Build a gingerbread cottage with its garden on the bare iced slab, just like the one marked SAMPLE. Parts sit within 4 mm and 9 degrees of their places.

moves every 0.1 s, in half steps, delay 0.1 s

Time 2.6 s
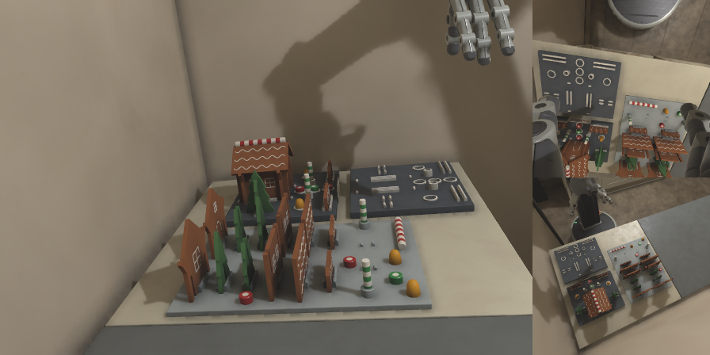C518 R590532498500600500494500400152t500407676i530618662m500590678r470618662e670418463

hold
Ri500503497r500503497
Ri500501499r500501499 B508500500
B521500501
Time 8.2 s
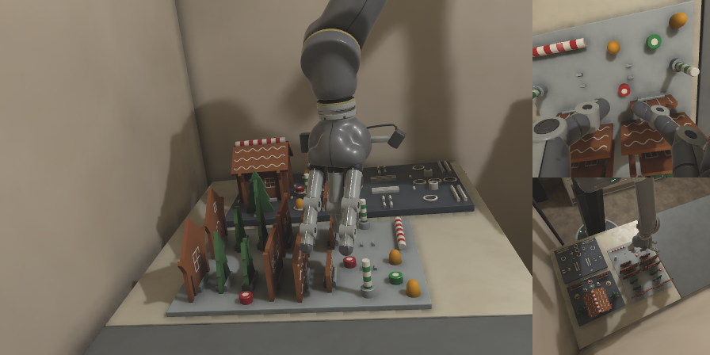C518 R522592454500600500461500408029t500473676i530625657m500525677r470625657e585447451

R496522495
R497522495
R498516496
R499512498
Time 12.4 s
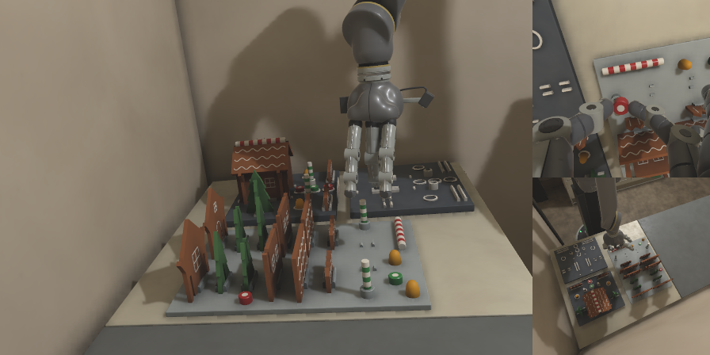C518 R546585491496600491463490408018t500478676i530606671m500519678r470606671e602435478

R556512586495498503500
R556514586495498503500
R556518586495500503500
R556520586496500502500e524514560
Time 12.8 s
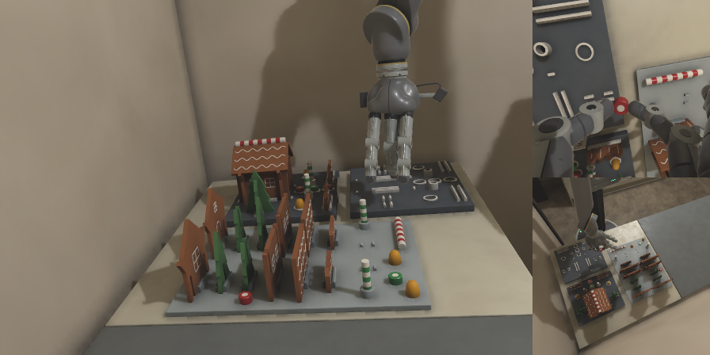C518 R558588510494599486465485408018t500478676i530606671m500519678r470606671e608436493

R555520584496498502500e524518560
R554522585495498503500e527522562
R554522585495498503500
R554524581495498503500
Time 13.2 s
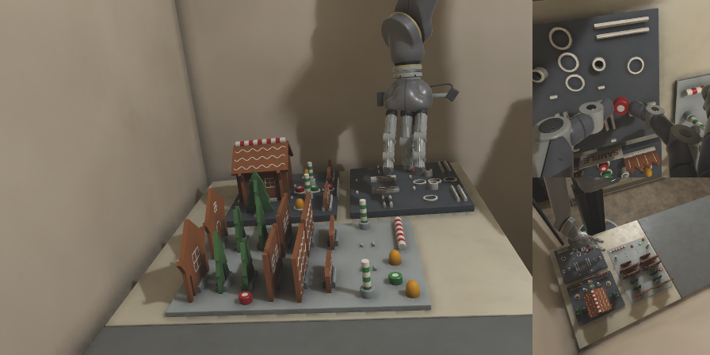C518 R569592527493598483466481408018t500478676i530606671m500519678r470606671e613439504

R542532562
R527538543498500501500
R512536521
R504528505
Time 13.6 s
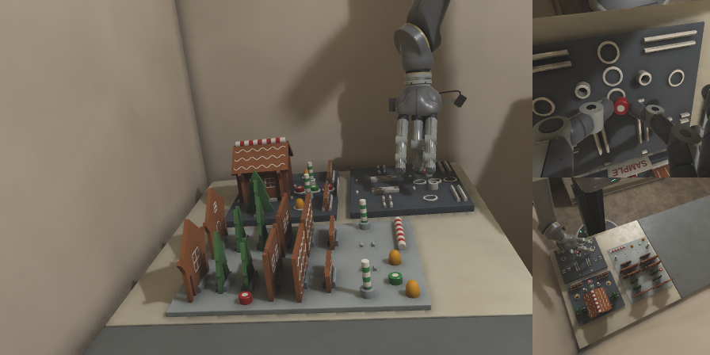C518 R577600540492598479467478408018t500478676i530606671m500519678r470606671e617447518

R499514498
hold
hold
R500500500
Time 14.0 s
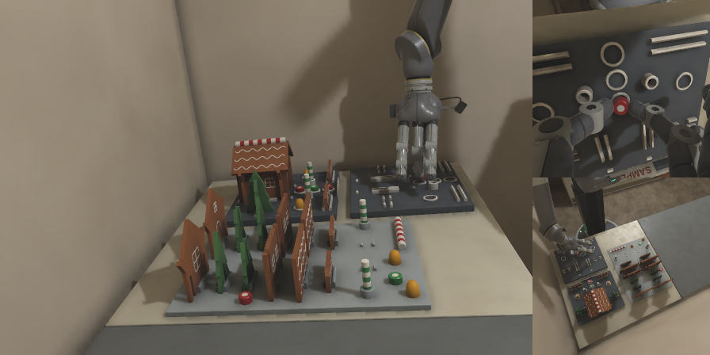C518 R577602540492598480467478408018t500478676i530606671m500519678r470606671e616448518

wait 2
R499500498500498500500
R498500496501498497500
R496502497501498497500
R497504499
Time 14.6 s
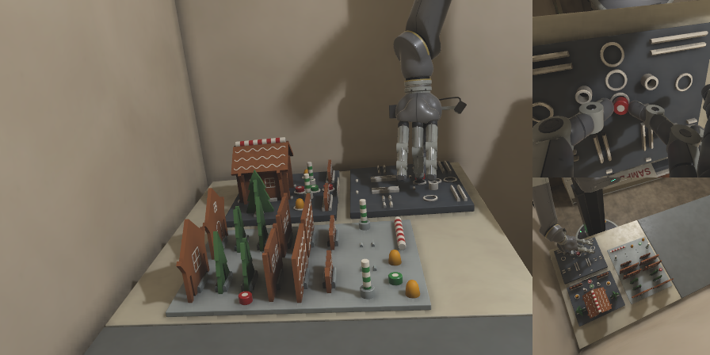C518 R576602539493598480468479408018t500478676i530606671m500519678r470606671e616449518

R500508500
R501506502
R502502504502500499500
R500502500507500497500
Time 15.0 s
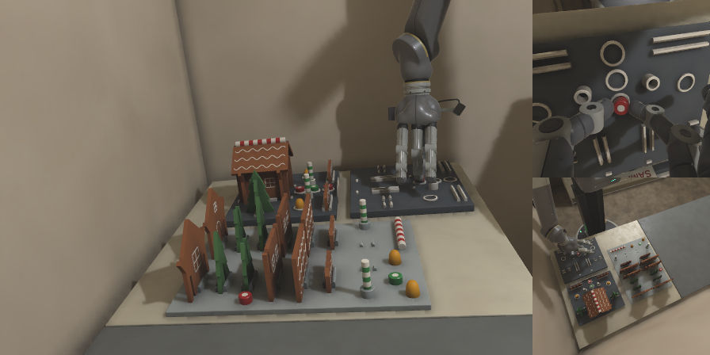C518 R576603540494598481468480407018t500479675i530606671m500519678r470606671e615449518

R498502496513500494500
R497504495515500495500
R499504494515500495500
R500502496
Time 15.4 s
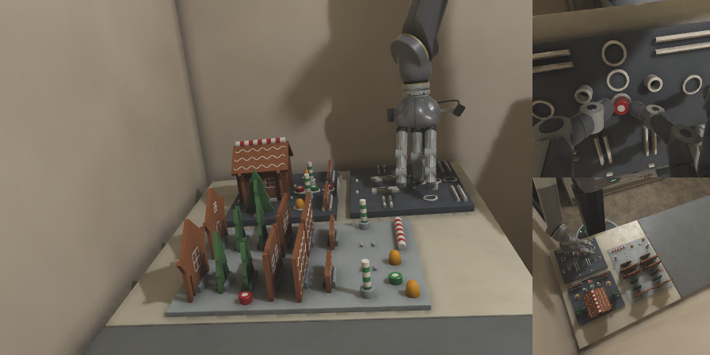C518 R576604539497600491468491406018t500479675i530606671m500519678r470606671e609447511

hold
hold
R500500500t500502499m500497499
Rt500499500m500499500
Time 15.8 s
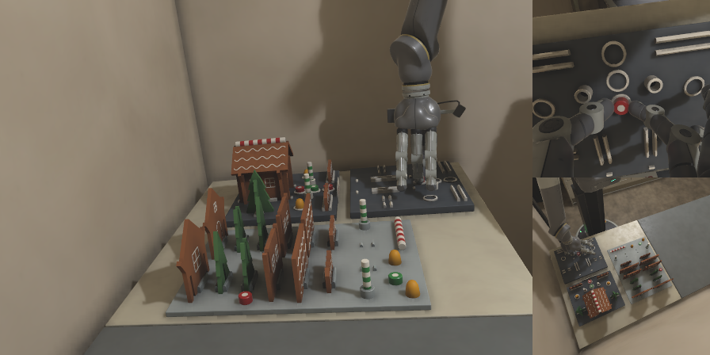C518 R576604539498600492467492406018t500478675i530606671m500519678r470606671e608447511

Rt500498500m500502500
Rt500497500m500503500
Rt500496500m500504500
Rt500496500
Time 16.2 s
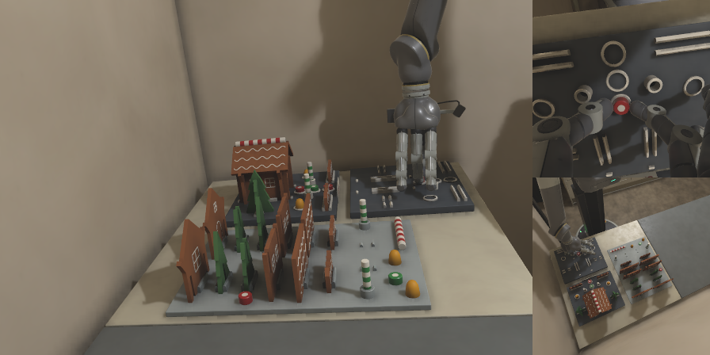C518 R576604539498600492467492406022t500476675i530606671m500522678r470606671e608447511

Rt500496500
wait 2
Rt500498501
Rt500498501
hold
R500494500
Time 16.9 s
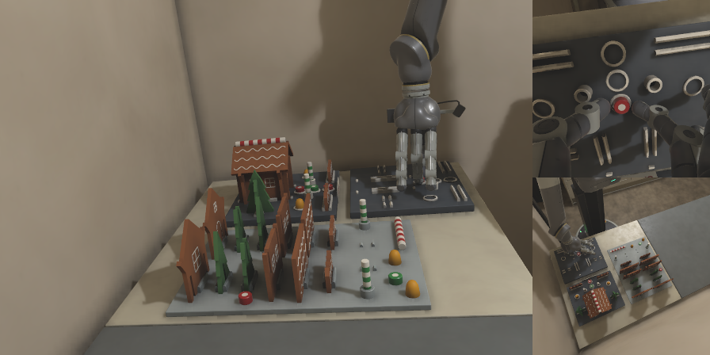C518 R576604539498600492467492406027t500473675i530606671m500524678r470606671e608447511

R500482500
R497470488t500500501i500507495r500507495
R487460468502500499500t500501500i500513491m500501500r500513491
R478462444t500501500i500515489r500515489
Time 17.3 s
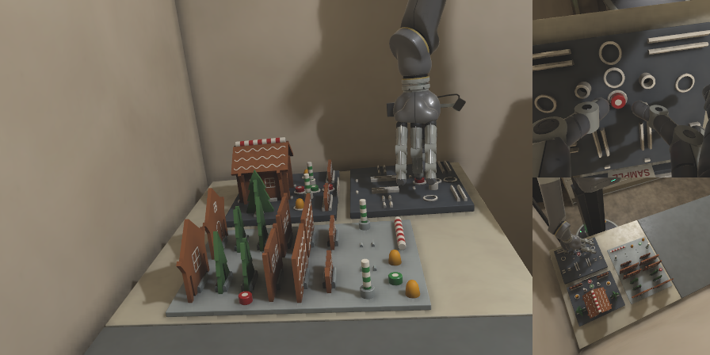C518 R575599537498600492468492406029t500472676i530609669m500524678r470608669e610444508

R469474420502502499500i500512491r500512491
R464482409i500507494r500507494
R462482405502502499500i500504496r500504496
R464484404502502499500e477480429
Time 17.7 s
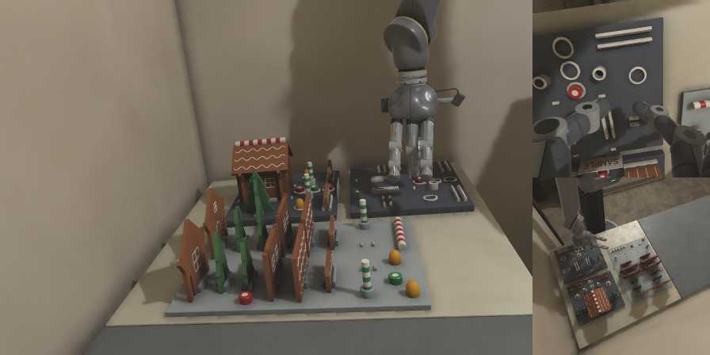C518 R568593516498600494466494406029t500473676i530623659m500525678r470623659e607437492

R464484404502502499500i500502498r500502498
R463486403
R464488404502502499500
R464490404
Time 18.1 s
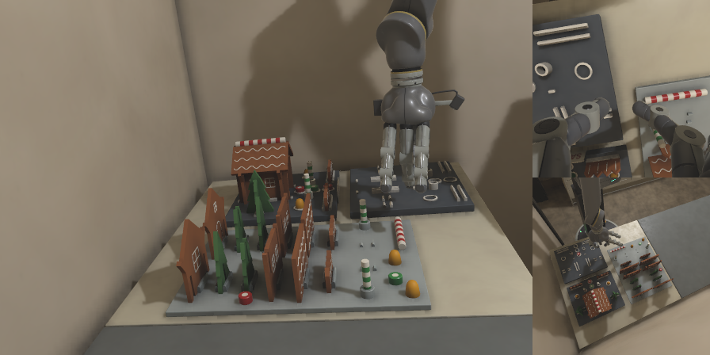C518 R560590495499600496464496407029t500473676i530624657m500525678r470624657e603433477

R464490404
R464490404502502499500
R464492404
R461496403500502500500
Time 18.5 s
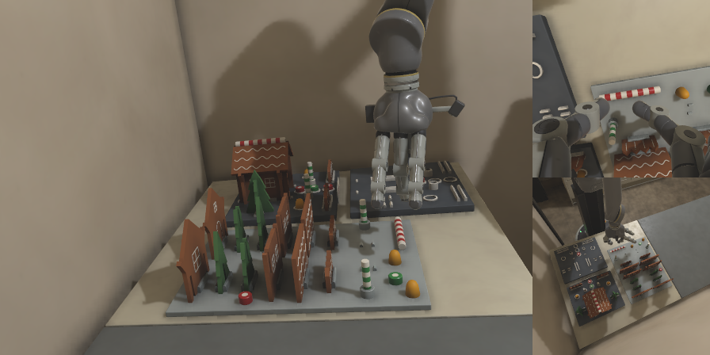C518 R552587473499600498463497407029t500473676i530624657m500525678r470624657e601433463

R462500405502502499500
R464502404502502499500e484514434
R463504403e485516436
R464506404500502500500
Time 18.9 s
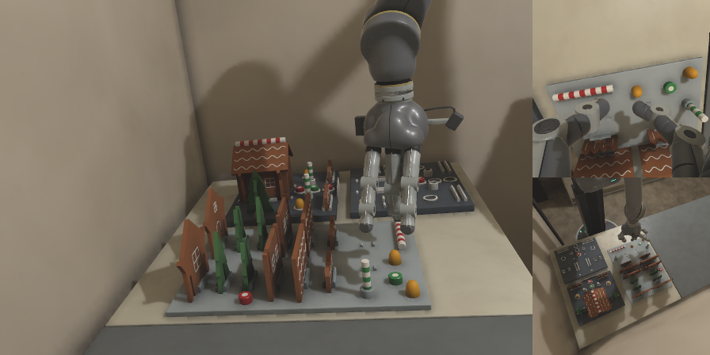C518 R544588452500600499461499408029t500473676i530624657m500525678r470624657e597436448

R462506405502502499500
R471522421
R481548451
R492556477
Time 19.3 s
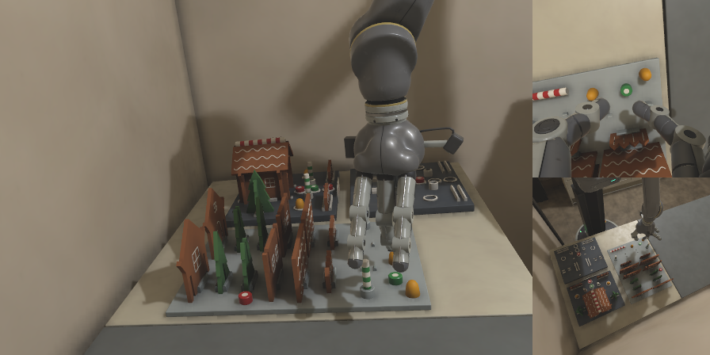C518 R538594435501600500461501408029t500473676i530624657m500525678r470624657e592442438

R496542495
R500524500
hold
hold
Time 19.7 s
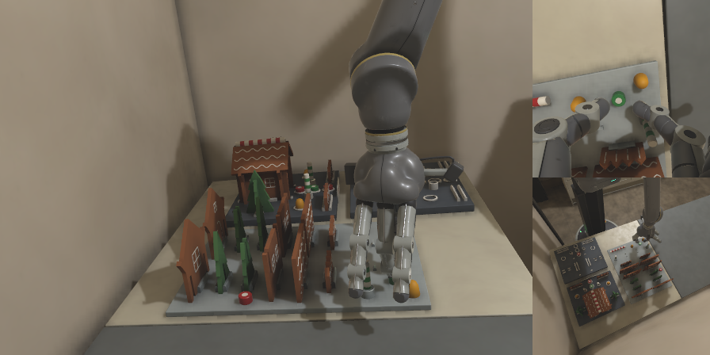C518 R537600434500600500461500408029t500473676i530624657m500525678r470624657e588446437

R501500502
hold
R502508504500502500500
R501520506
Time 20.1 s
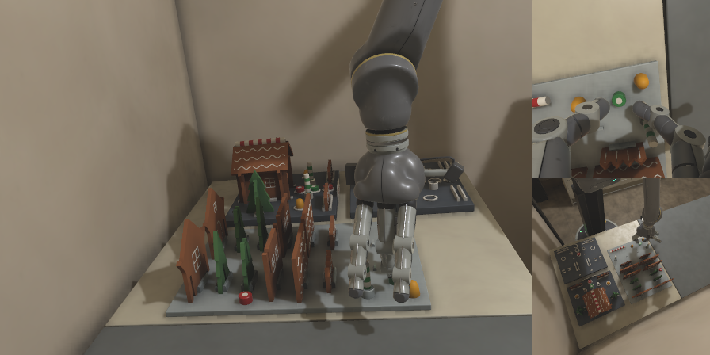C518 R537600434500600500460500408029t500473676i530624657m500525678r470624657e588446437

R501528506
R502524504
R501514502
R500506500
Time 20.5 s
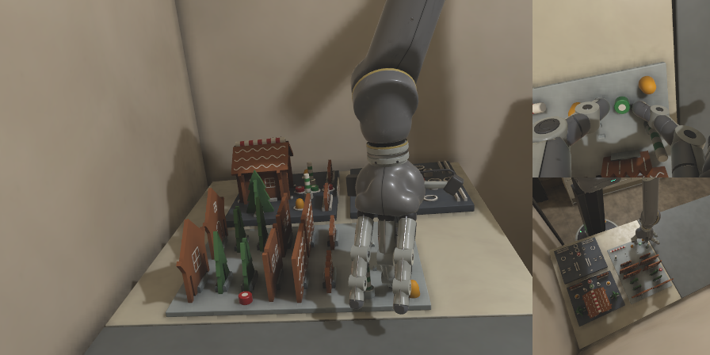C518 R538605435500600500460500408029t500473676i530624657m500525678r470624657e585449437

hold
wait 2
Rt500506500m500494500
hold
hold
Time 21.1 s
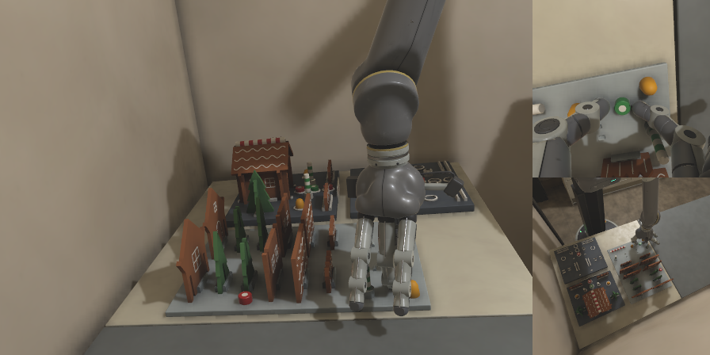C518 R537606435500600500460500408025t500475676i530624657m500523678r470624657e585450437

Rt500503499i500499501m500496499r500499501
R500496500t500505498i500496504m500493497r500496504
R500480500i500494505r500494505
R503460505500502500500i500492506r500492506
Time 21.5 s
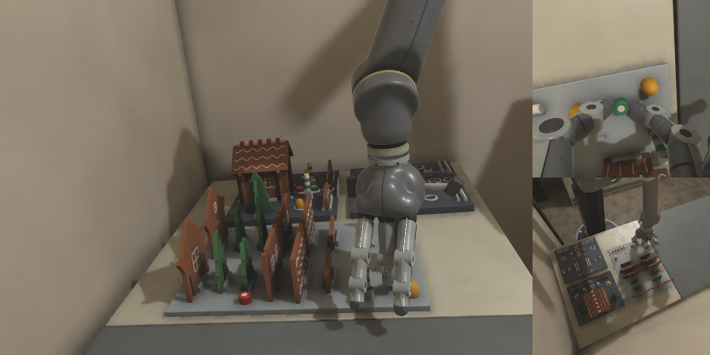C518 R538605435500600500460500408018t500478676i530623658m500519678r470623658e586449438

R509440520501504502500t500504499i500492506m500494499r500492506
R521434539499504503500i500492506r500492506
R531448565496508502500
R540468585496510502500i500493505m500494498r500493505e533464551
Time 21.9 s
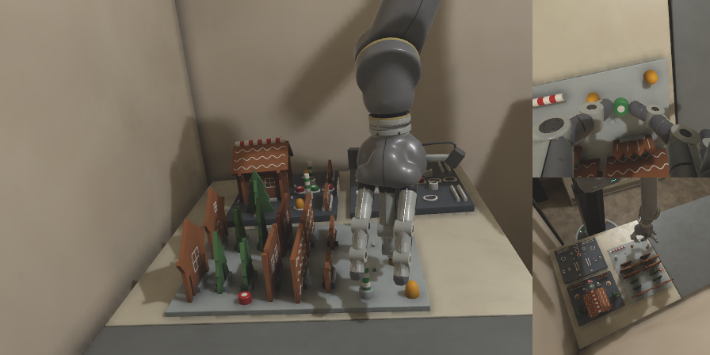C518 R541592441498600499457499410018t500478676i530613666m500519678r470613666e595438444

R544482594497512504500i500493504r500493504
R546490593497512504500
R546492593496512502500
R545494596496512502500
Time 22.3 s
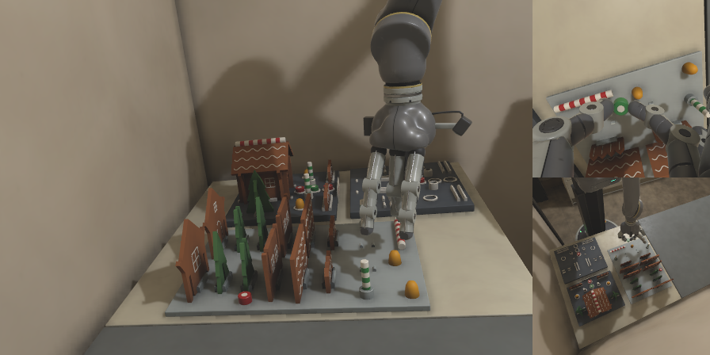C518 R549589459496600497450495413017t500478676i530606670m500519678r470606670e600433454

R545496596495512503500
R546496593495510504500
R546498593497512504500
R547502595496512502500
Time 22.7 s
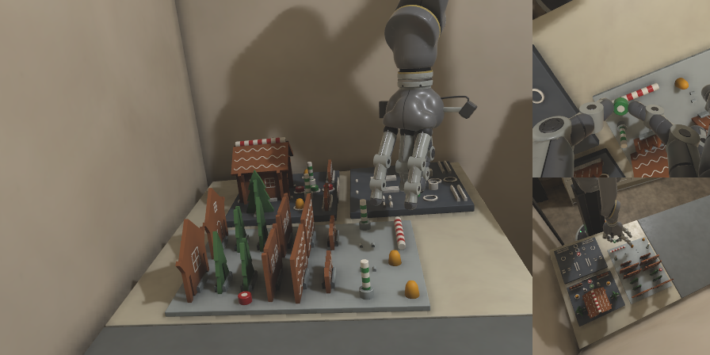C518 R559587480493600494443491418017t500478676i530605670m500519678r470605670e606430471

R546504593495512503500
R545508596495512503500
R547510595496512502500e526510565
R546514593497512504500e525514563
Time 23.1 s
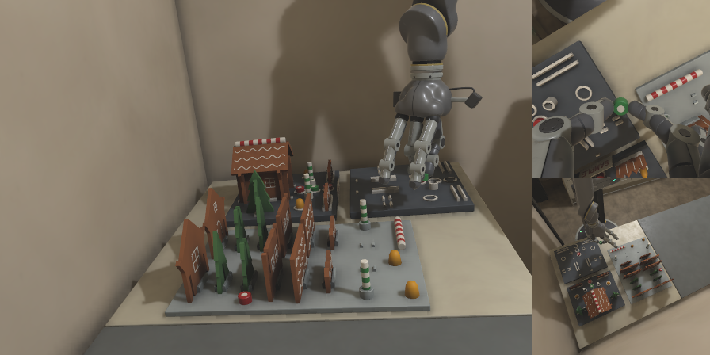C518 R570589504490599490435486425017t500478676i530605670m500519678r470605670e614431490

R545516591497512504500e527518567
R546518593495510503500e530522568
R544518594495510503500e531526565
R541520587496512502500e528526560
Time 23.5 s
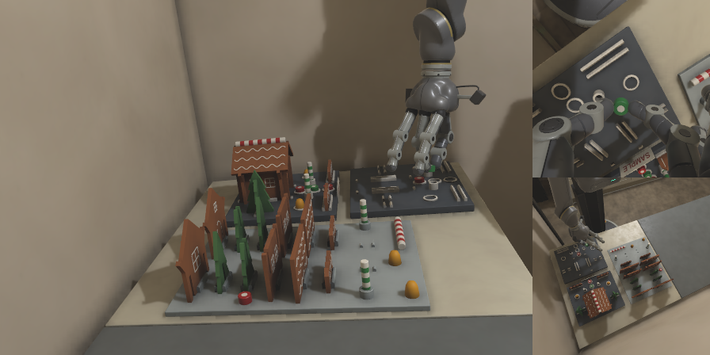C518 R579592522487598488430482431017t500478676i530605670m500519678r470605670e619434502

R533528566498510501500e517530554
R522536543499506503500e506532546
R509536520499502503500
R502526504500500500500
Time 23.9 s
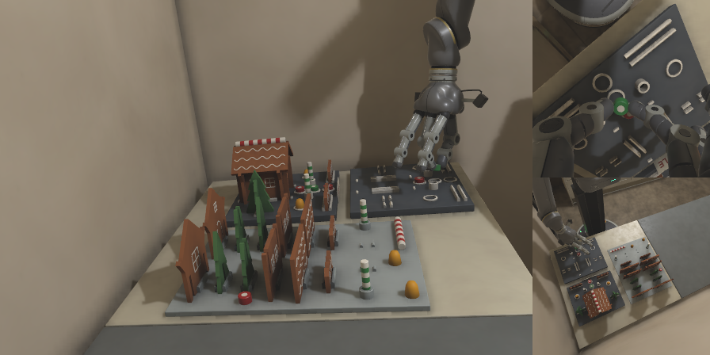C518 R586598538484598486426479436017t500478676i530605670m500519678r470605670e623441514

R499512498
hold
hold
hold
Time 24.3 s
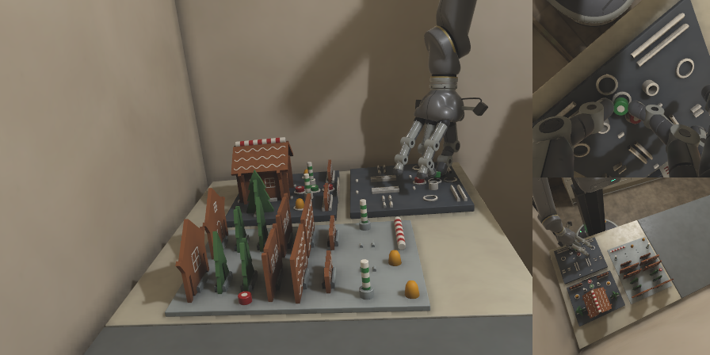C518 R586602538484598486426479436017t500478676i530605670m500519678r470605670e622444517

R498502496
R496504495
R496506495
R496508497
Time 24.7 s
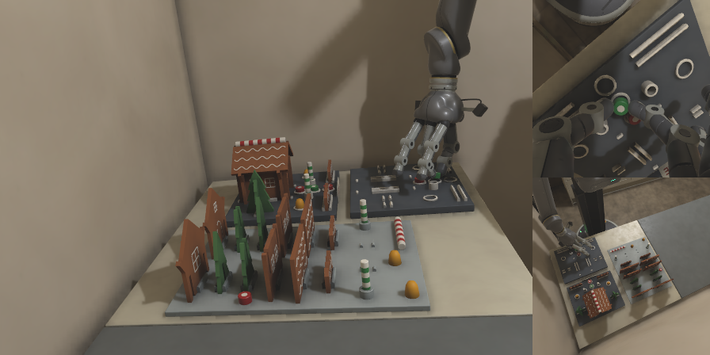C518 R585602538484598486426479436017t500478676i530605670m500519678r470605670e622444517

R500508500
R504504503502500499500
R503504501505500496500
R499504498507500492500
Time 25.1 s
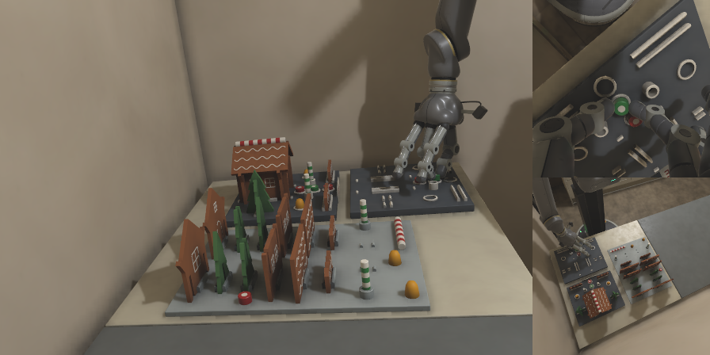C518 R585603538485598487426480436017t500479675i530605670m500520678r470605670e621445518

R496504495510500489500
R496504495511500486500
R496502497506500490500
R497502499503500496500
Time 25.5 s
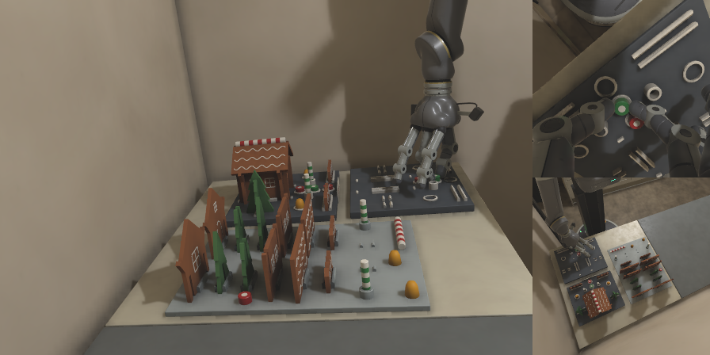C518 R585604537494600494425491435018t500479676i530605670m500520678r470605670e611444509

hold
hold
Rt500502500m500495499
Rt500501500m500499500
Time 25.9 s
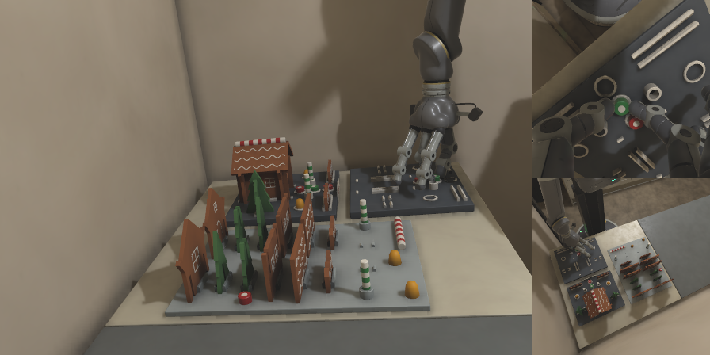C518 R585604537494600495425492435017t500479675i530605670m500520678r470605670e611444509

Rt500499500m500501500
Rt500497500m500502500
Rt500496500m500503499
hold
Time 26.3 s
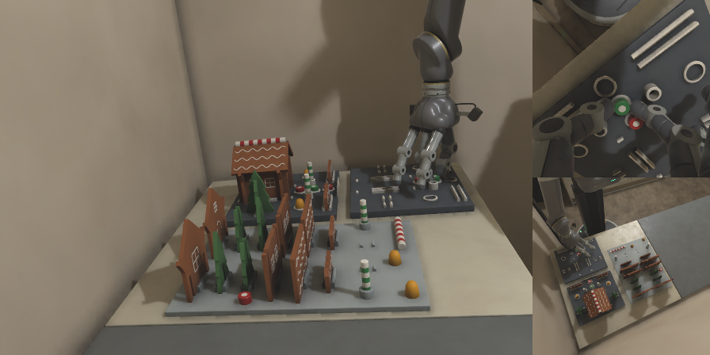C518 R585604537494600495425492435021t500479675i530605670m500522679r470605670e611444509

hold
Rt500496500
Rt500496501
Rt500496501
Rt500496501
R500500500
R500498500
R500490500
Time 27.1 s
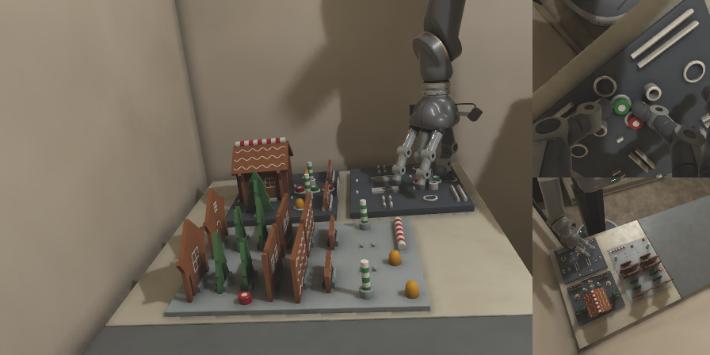C518 R585604537494600495425492435025t500476675i530605670m500524678r470605670e611444509

R500480500t500499500i500503498r500503498
R500470500t500501500i500511493r500511493
R500468500i500515490r500515490
R500474500i500514490r500514490
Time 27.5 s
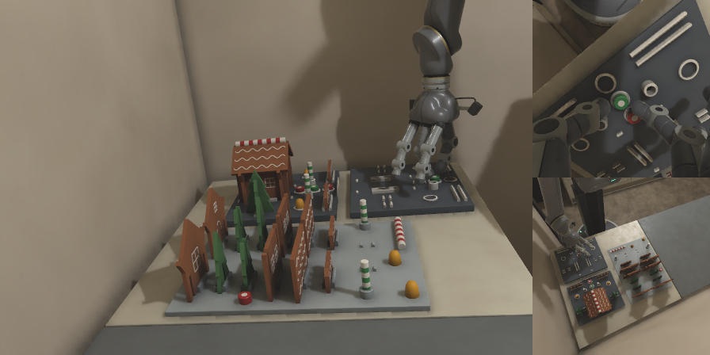C518 R585599537494600495425492435027t500474676i530611667m500524678r470611667e613440505

R500484500i500509493m500499500r500509493
R500492500i500505496r500505496
Ri500503497r500503497
Ri500502498r500502498
